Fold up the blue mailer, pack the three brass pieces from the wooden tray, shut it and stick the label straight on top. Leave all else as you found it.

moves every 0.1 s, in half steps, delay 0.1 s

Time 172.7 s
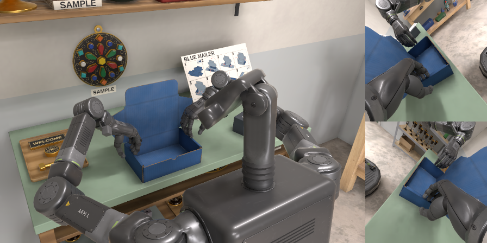C530 R521670521495600497415495448027t515526624i521568625m504568625r487568621l472571609e600644493 L462670484505600503415506448028t515474625i521432626m504432625r488431621l473429609e434648401

hold
R500502498 L500502498m501500501
R500508498 L500508498
R500514498i500501501 L500514498
R502518498 L500520498
R502524500 L500524498m500499501
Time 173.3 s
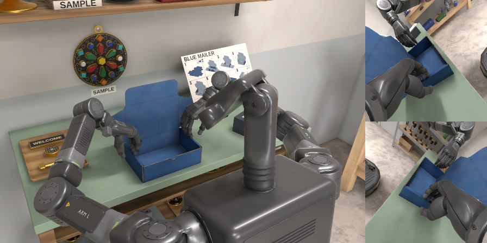C530 R521671520494600497415494448026t515526624i521567625m504568625r487568621l472571609e600645492 L462671484505600504415507448027t515474625i521432625m504433625r488431621l473429609e434649401

R502528500 L500528498m500498501
R502530500i500503501 L498530496i500499500
R502530502 L498530496m500497502
R502530502i500504502m500501501 L498530498
R502532502i500505502 L496530499i500498501
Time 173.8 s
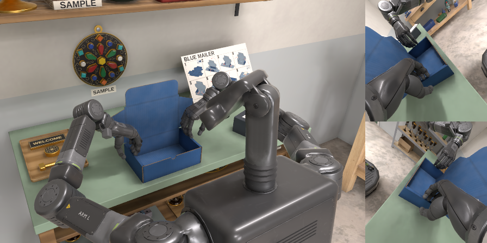C530 R521671520493600496415492448026t515526624i521566624m504568625r487568621l472571609e600645492 L463671484506600505415508448026t515474625i521433625m504433623r488431621l473429609e434649400

L496530499m500496504
L496530499i500497501m500495504
Ri501506502 Lm500495505
Lm500494505
Li500496501
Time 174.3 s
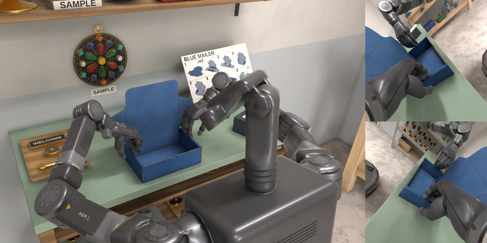C530 R521671520493600497415492448027t515526624i521567625m504568625r487568621l472571609e600645492 L463671484506600505415508448026t515474625i521433625m504434623r488431621l473429609e434650400

Ri501506502 Lm500493505
R502528502i501507502 L496528499494500503500
R502506498499502494500 L499506496494498501500m500492505
R503480494498504498500i501507502m500500501 L503480494496494499500m500492506
R503462490498504500500 L507462491496494499500i501500500m500492505
R504450487499504504500i500498499 L511454491500496498500i500502500m500496502
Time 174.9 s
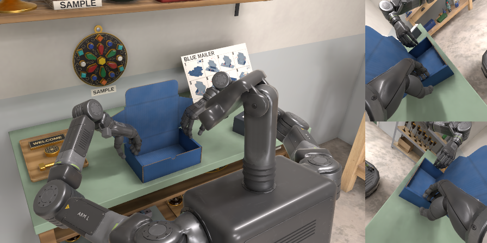C530 R521670520494600495414492449030t515526624i522572627m504569626r487568621l472571609e601645492 L462670484507600504416508447030t515474625i521429626m504430627r488431621l473429609e434650400

R504464487i499495498m500500499 L509464491m500504497
Lm500506497
R500498498 Lm500504497
hold
L500500498m500501499
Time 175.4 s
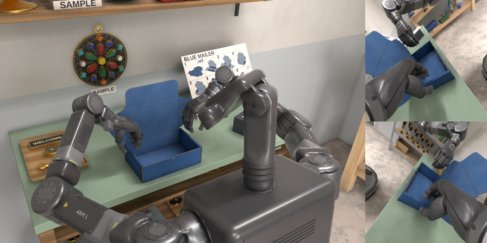C530 R521664519492600494413490451028t515526624i521569625m504569625r487568621l472571609e602643492 L464664483508600504417509445028t515474625i521431626m504431626r488431621l473429609e433647400

hold
hold
Lt499504500i500496500m500498500
Lt499514502i501484502m500489502r500508497l501505499
Lt499527501i502475501m501476502r501523479l505522490
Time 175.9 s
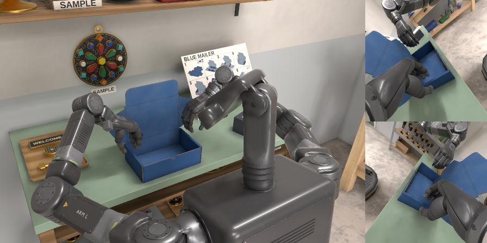C530 R521664519492600494413490451028t515526624i521569625m504569625r487568621l472571609e602643492 L464664483508600504417509445029t515475625i521431626m504431625r488431621l473429609e433647400

Lt500531498i503470498m502469500r502528458l507532471
Lt501523496i502479497m502474498r503517454l504524456
Lr501505472l501508464
Li500497499
Lr500500498l500499496
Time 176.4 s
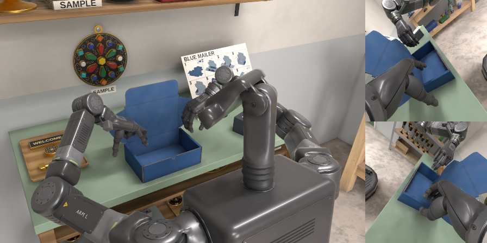C530 R521664519492600494413490451028t515526624i521569625m504569625r487568621l472571609e602643492 L464664483508600504417509445096t515511623i524396625m506395626r490460571l479462565e433647400

Lr500499496l501500498
Rt500498500i500501500m500501500r500502500l500502500 L500498498500498500500t500498501i500501500
R517488494505514505500t500492500i500507500m500507500r500508500l500507500 L486492484500484498500t500489501i500507501m500506500
R545472488510536517500t500489500i500510500m500510500r500511500l500510500 L463480464502460498500t500484501i500512501m500512500r500500499
R565464490507552523500l500508500e635508464 L445470451504440498500i500513500m500512500
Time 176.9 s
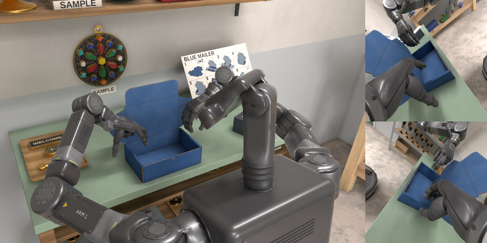C530 R523663519489599497411489456037t515521624i521573625m504573625r487574621l472576610e611644491 L462664482508600504421509440091t515505624i524400625m506397625r490460567l479461560e430648395

R566468494495558527500 L441468451506432497500t500496500i500504500m500511500
R557478503483556524500 L441474463504434498500t500498500i500504500m500505500
R550490512473556524500i500501500 L436482474502434498500i500502500m500503500
R546492516471554522500 L437482482500434498500e479480450
R546492514469554522500 L437482484500434498500
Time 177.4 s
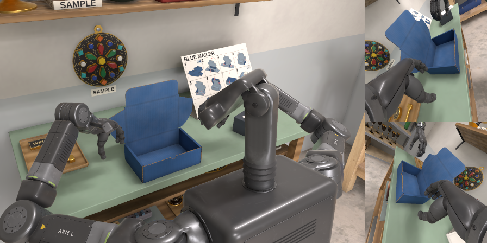C530 R536657519470595499405470499049t515515624i521579625m504579625r487580621l472581609e633645482 L449657473506599511460512409071t515496624i524410625m506410625r490460566l479461560e423647378

R546490512469552524500 L440480488500434500500
R546492512469552524500 L438484488500434500500
R544494512469554522500 L438484488500434500500
R544494512469554522500 L436484488500434500500
R546494510469554522500 L436484490500434500500
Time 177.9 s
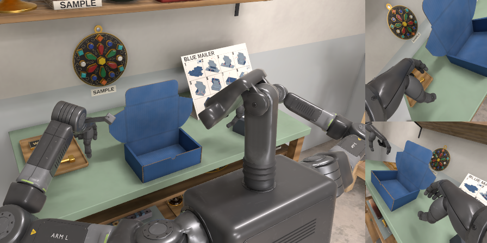C530 R547655522450586493424460550050t515514624i521579625m504579625r487580621l472581609e651641470 L433654470500599513516512402070t515496624i524411625m506410625r490460566l479461560e420643371

R546492510469554522500 L438484490500434500500
R543492508469554522500 L444484489500440502500
R543492508469554524500 L453486492500448502500
R543492508469554524500 L467492494498466500500
R543492508469554524500 L485496496500484500500
